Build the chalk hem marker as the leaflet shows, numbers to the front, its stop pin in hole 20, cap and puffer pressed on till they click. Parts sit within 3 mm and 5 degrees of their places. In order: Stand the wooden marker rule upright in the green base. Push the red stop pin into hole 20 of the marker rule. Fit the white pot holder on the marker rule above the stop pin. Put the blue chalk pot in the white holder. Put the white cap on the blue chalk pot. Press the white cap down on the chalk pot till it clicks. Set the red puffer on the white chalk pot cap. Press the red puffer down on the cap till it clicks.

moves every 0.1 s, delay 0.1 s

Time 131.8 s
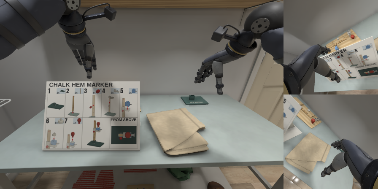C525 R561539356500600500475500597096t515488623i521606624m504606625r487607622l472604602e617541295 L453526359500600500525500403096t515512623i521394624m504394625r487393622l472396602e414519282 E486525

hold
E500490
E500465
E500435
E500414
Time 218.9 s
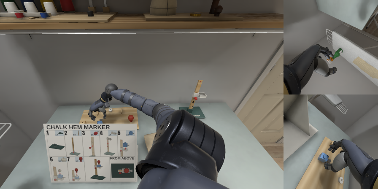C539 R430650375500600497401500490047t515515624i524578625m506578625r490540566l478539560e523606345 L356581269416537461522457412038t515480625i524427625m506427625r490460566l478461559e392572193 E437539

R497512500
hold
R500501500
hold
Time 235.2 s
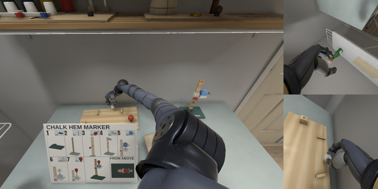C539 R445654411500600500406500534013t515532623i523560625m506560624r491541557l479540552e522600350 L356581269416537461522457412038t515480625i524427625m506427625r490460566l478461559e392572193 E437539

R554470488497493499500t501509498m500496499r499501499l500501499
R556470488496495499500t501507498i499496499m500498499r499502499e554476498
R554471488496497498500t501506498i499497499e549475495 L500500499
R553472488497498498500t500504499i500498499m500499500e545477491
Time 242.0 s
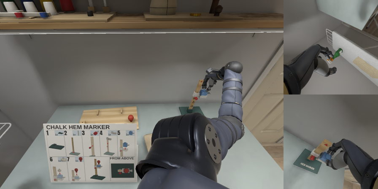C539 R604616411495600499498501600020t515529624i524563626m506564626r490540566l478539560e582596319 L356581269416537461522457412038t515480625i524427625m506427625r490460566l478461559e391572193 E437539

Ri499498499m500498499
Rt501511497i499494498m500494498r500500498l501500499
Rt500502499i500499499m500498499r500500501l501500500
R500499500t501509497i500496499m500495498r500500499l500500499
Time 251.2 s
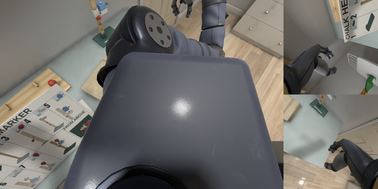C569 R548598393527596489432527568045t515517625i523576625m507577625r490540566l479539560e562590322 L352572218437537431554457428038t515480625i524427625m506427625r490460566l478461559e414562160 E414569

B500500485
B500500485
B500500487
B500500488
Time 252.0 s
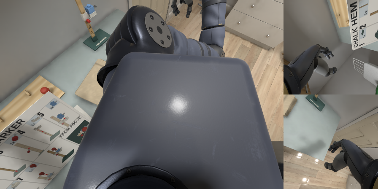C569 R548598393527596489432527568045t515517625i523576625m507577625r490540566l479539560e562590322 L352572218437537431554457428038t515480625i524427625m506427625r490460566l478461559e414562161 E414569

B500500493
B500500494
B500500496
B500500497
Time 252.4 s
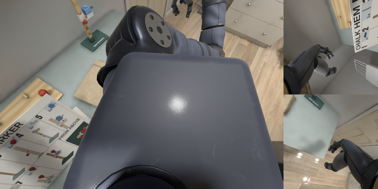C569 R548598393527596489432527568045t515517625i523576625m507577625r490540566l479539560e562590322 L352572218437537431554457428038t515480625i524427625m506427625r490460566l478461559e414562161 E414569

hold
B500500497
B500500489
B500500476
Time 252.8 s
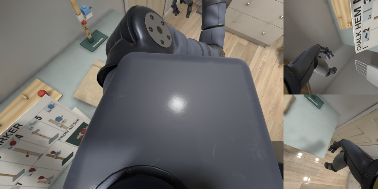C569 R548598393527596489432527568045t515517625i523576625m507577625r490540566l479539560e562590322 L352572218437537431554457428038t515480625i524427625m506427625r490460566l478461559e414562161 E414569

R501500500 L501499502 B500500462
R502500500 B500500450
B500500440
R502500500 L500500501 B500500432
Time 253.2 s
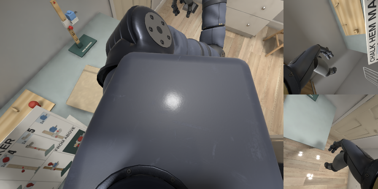C569 R548598393527596489432527568045t515517625i523576625m507577625r490540566l479539560e562590321 L352571218437537431554457428038t515480625i524427625m506427625r490460566l478461559e414562161 E414569

B500500427
B500500425
B500500425
L500500500 B500500427
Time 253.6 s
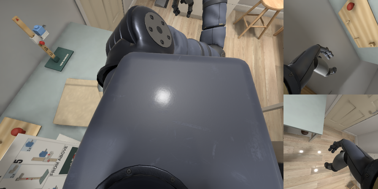C569 R548598393527596489432527568045t515517625i523576625m507577625r490540566l479539560e560590323 L352572218437537431554457428038t515480625i524427625m506427625r490460566l478461559e416562159 E414569

B500500432
B500500439
B500500449
B500500461
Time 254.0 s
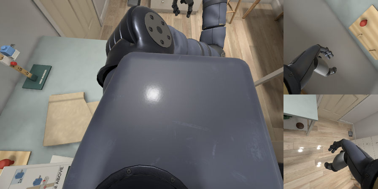C569 R548598393527596489432527568045t515517625i523576625m507577625r490540566l479539560e560590322 L352572218437537431554457428038t515480625i524427625m506427625r490460566l478461559e415562160 E414569

R499500500 L500500498 B500500474
B500500487
R498499500 L500500497
hold
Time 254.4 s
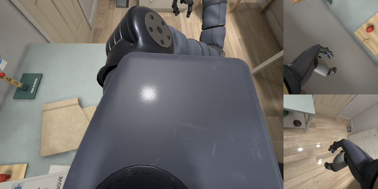C569 R548598393527596489432527568045t515517625i523576625m507577625r490540566l479539560e562590321 L352571218437537431554457428038t515480625i524427625m506427625r490460566l478461559e413562161 E414569

R499500499
hold
hold
hold
hold
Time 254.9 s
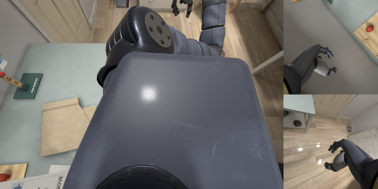C569 R548598393527596489432527568045t515517625i523576625m507577625r490540566l479539560e562590322 L352571218437537431554457428038t515480625i524427625m506427625r490460566l478461559e414562161 E414569

B500500493
B500500479
R501500500 L500500501 B500500460
B500500446
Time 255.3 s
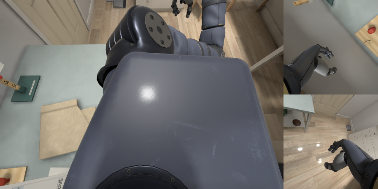C569 R548598393527596489432527568045t515517625i523576625m507577625r490540566l479539560e561590323 L352572218437537431554457428038t515480625i524427625m506427625r490460566l478461559e415562160 E414569

R502501501 L501499503 B500500438
R502500500 B500500438
B500500446
B500500460
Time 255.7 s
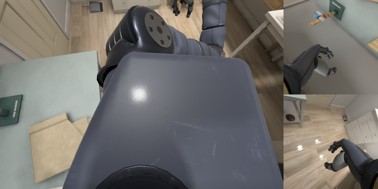C569 R548598393527596489432527568045t515517625i523576625m507577625r490540566l479539560e560590322 L352571218437537431554457428038t515480625i524427625m506427625r490460566l478461559e415562159 E414569

R499500499 B500500478
R498500500 L499501498
R497499500 L499501497 B500500499
L500500498 B500500498
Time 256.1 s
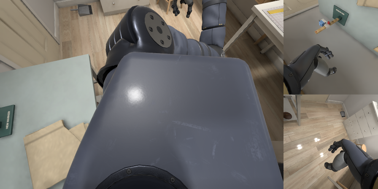C569 R548598393527596489432527568045t515517625i523576625m507577625r490540566l479539560e562590321 L352572218438537431554457428038t515480625i524427625m506427625r490460566l478461559e413562161 E414569

B500500495
B500500493
B500500491
L500500500 B500500490
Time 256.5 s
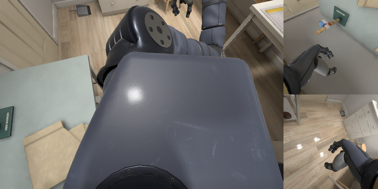C569 R547598393527596489432527568045t515517625i523576625m507577625r490540566l479539560e562590322 L352571218437537431554457428038t515480625i524427625m506427625r490460566l478461559e414562161 E414569

B500500489
B500500488
B500500486
B500500485
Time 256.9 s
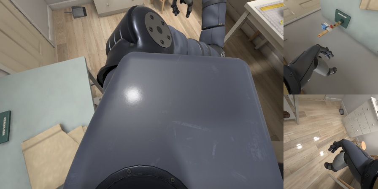C569 R547598393527596489432527568045t515517625i523576625m507577625r490540566l479539560e562590322 L352571218437537431554457428038t515480625i524427625m506427625r490460566l478461559e414562161 E414569

B500500484
B500500484
B500500483
B500500483
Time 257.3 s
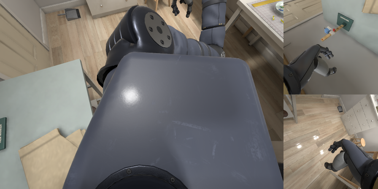C569 R547598393527596489432527568045t515517625i523576625m507577625r490540566l479539560e562590322 L352571218437537431554457428038t515480625i524427625m506427625r490460566l478461559e414562160 E414569

B500500482
B500500482
B500500482
B500500483
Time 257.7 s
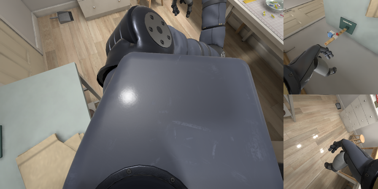C569 R547598393527596489432527568045t515517625i523576625m507577625r490540566l479539560e562590322 L352571218437537431554457428038t515480625i524427625m506427625r490460566l478461559e414562160 E414569

B500500483
B500500484
B500500484
B500500485
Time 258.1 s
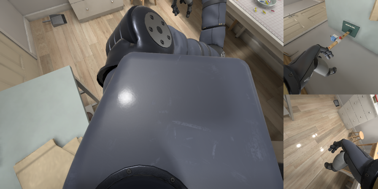C569 R547598393527596489432527568045t515517625i523576625m507577625r490540566l479539560e562590322 L352571218437537431554457428038t515480625i524427625m506427625r490460566l478461559e414562160 E414569

B500500486
B500500488
B500500489
B500500490
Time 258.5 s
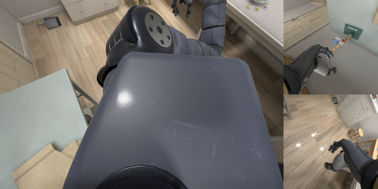C569 R547598393527596489432527568045t515517625i523576625m507577625r490540566l479539560e562590322 L352571218437537431554457428038t515480625i524427625m506427625r490460566l478461559e414562161 E414569

B500500492
B500500494
B500500495
B500500496
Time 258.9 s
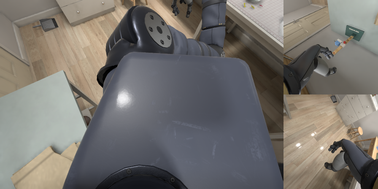C569 R547598393527596489432527568045t515517625i523576625m507577625r490540566l479539560e562590322 L352571218437537431554457428038t515480625i524427625m506427625r490460566l478461559e414562161 E414569

hold
hold
hold
B500500499
hold
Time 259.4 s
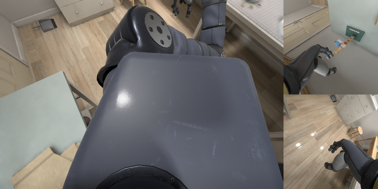C569 R547598393527596489432527568045t515517625i523576625m507577625r490540566l479539560e562590322 L352571218437537431554457428038t515480625i524427625m506427625r490460566l478461559e414562161 E414569

B500500497
B500500497
B500500496
B500500496
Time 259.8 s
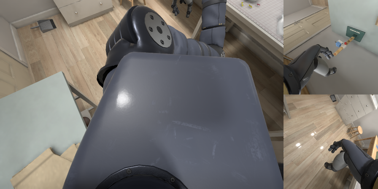C569 R547598393527596489432527568045t515517625i523576625m507577625r490540566l479539560e562590322 L352571218437537431554457428038t515480625i524427625m506427625r490460566l478461559e414562161 E414569

B500500495
B500500494
B500500494
B500500494
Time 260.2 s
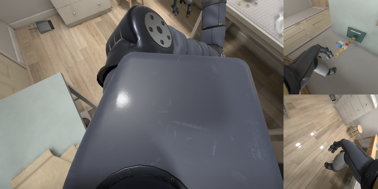C569 R547598393527596489432527568045t515517625i523576625m507577625r490540566l479539560e562590322 L352571218437537431554457428038t515480625i524427625m506427625r490460566l478461559e414562161 E414569

B500500493
B500500492
B500500492
B500500493
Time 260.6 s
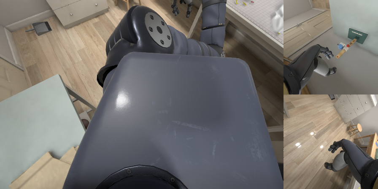C569 R547598393527596489432527568045t515517625i523576625m507577625r490540566l479539560e562590322 L352571218437537431554457428038t515480625i524427625m506427625r490460566l478461559e414562161 E414569

B500500492
B500500492
B500500491
B500500491
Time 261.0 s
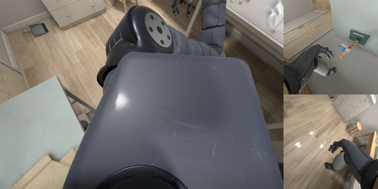C569 R547598393527596489432527568045t515517625i523576625m507577625r490540566l479539560e562590322 L352571218437537431554457428038t515480625i524427625m506427625r490460566l478461559e414562161 E414569

B500500491
B500500491
B500500491
B500500491
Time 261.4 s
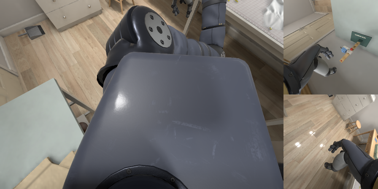C569 R547598393527596489432527568045t515517625i523576625m507577625r490540566l479539560e562590322 L352571218437537431554457428038t515480625i524427625m506427625r490460566l478461559e414562161 E414569

B500500491
B500500491
B500500491
B500500491
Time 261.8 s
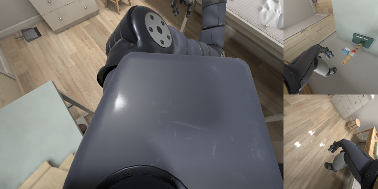C569 R547598393527596489432527568045t515517625i523576625m507577625r490540566l479539560e562590322 L352571218437537431554457428038t515480625i524427625m506427625r490460566l478461559e414562161 E414569

B500500491
B500500492
B500500492
B500500493
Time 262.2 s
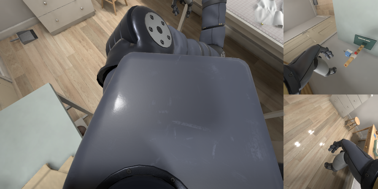C569 R547598393527596489432527568045t515517625i523576625m507577625r490540566l479539560e562590322 L352571218437537431554457428038t515480625i524427625m506427625r490460566l478461559e414562161 E414569

B500500493
B500500493
B500500493
B500500494
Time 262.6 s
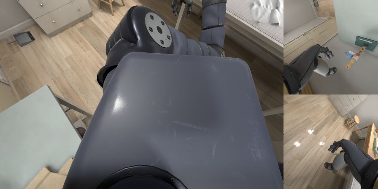C569 R547598393527596489432527568045t515517625i523576625m507577625r490540566l479539560e562590322 L352571218437537431554457428038t515480625i524427625m506427625r490460566l478461559e414562161 E414569

B500500495
B500500495
B500500495
B500500496
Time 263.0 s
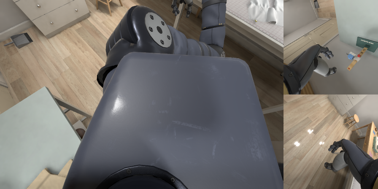C569 R547598393527596489432527568045t515517625i523576625m507577625r490540566l479539560e562590322 L352571218437537431554457428038t515480625i524427625m506427625r490460566l478461559e414562161 E414569

B500500497
B500500497
hold
B500500498
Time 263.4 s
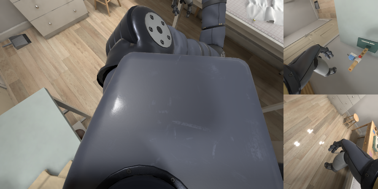C569 R547598393527596489432527568045t515517625i523576625m507577625r490540566l479539560e562590322 L352571218437537431554457428038t515480625i524427625m506427625r490460566l478461559e414562161 E414569

hold
hold
B500500499
B500500498
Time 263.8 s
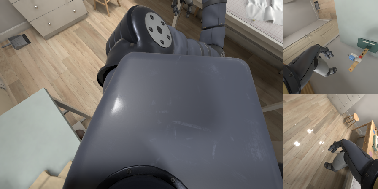C569 R547598393527596489432527568045t515517625i523576625m507577625r490540566l479539560e562590322 L352571218437537431554457428038t515480625i524427625m506427625r490460566l478461559e414562161 E414569

B500500498
hold
hold
R499500500
R491502501500498500500
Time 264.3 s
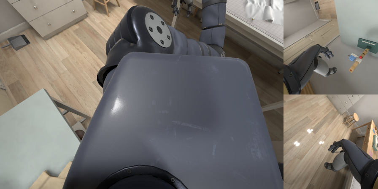C569 R547598393527596489432527568045t515517625i523576625m507577625r490540566l479539560e562590322 L352571218437537431554457428038t515480625i524427625m506427625r490460566l478461559e414562161 E414569

R481505502500496501500
R470507503500494502500
R462509503499492502500
R455511503499490502500
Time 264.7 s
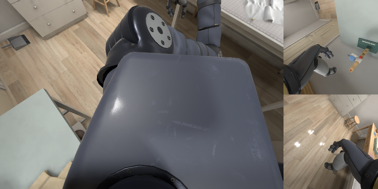C569 R538600394526596490427526563045t515517625i523576625m507577625r490540566l479539560e559593325 L352571218437537431554457428038t515480625i524427625m506427625r490460566l478461559e414562161 E414569

R449513502499488503500
R443515500499487503500
R439515497500487503500
R438515495500486504500
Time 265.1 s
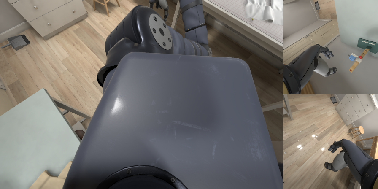C569 R518606395525597493417525551045t515517625i523576625m507577625r490540566l479539560e554596329 L352571218437537431554457428038t515480625i524427625m506427625r490460566l478461559e414562161 E414569

R438515492499486504500
R439516489499486504500
R440516487499486504500
R441516485499486504500
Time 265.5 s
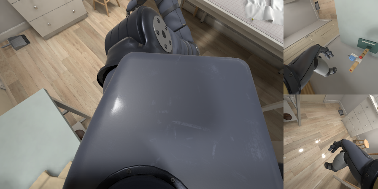C569 R491612391521598497408521532045t515517625i523576625m507577625r490540566l479539560e545600334 L352571218437537431554457428038t515480625i524427625m506427625r490460566l478461559e414562161 E414569

R441516483499486503500
R442516480499487503500
R443516477499487504500
R443516474499486504500
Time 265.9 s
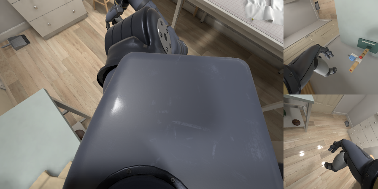C569 R466620384518598499402518512045t515517625i523576625m507577625r490540566l479539560e535603340 L352571218437537431554457428038t515480625i524427625m506427625r490460566l478461559e414562161 E414569

R445516472499486504500
R446516470499486504500
R448517467499486504500
R449517465499485504500e469509502
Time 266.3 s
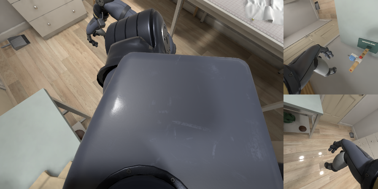C569 R442627372513599501401513491045t515517625i523576625m507577625r490540566l479539560e524605344 L352571218437537431554457428038t515480625i524427625m506427625r490460566l478461559e414562161 E414569

R450517463499485504500
R452516461499486504500
R454517459498486504500
R457517458498486504500
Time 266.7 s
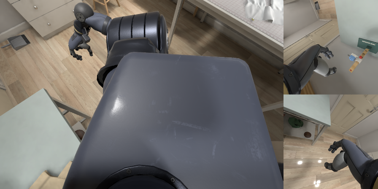C569 R420634356508600502405509469045t515517625i523576625m507577625r490540566l479539560e510608345 L352571218437537431554457428038t515480625i524427625m506427625r490460566l478461559e414562161 E414569

R460516458499487504500
R465514460499488504500
R471512464499489503500
R477510470499491503500
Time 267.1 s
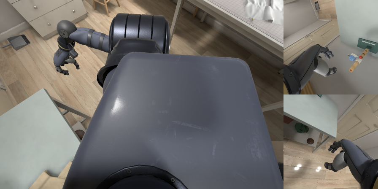C569 R403641338503600501413504451045t515517625i523576625m507577625r490540566l479539560e496612342 L352572218437537431554457428038t515480625i524427625m506427625r490460566l478461559e414562161 E414569

R482508476499493503500
R488506483499495502500
R492504489
R496502494500499500500
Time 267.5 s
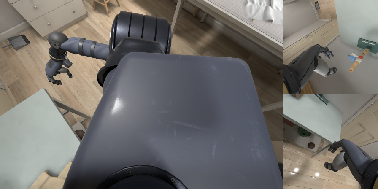C569 R395644327500600500419500441045t515517625i523576625m507577625r490540566l479539560e489614338 L352572218437537431554457428038t515480625i524427625m506427625r490460566l478461559e414562161 E414569

hold
hold
hold
hold
hold
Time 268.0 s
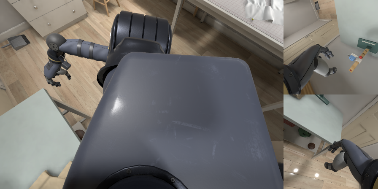C569 R393645325500600500419500441045t515517625i523576625m507577625r490540566l479539560e487614337 L352571218437537431554457428038t515480625i524427625m506427625r490460566l478461559e414562161 E414569

R501500501
hold
hold
hold
B498500501
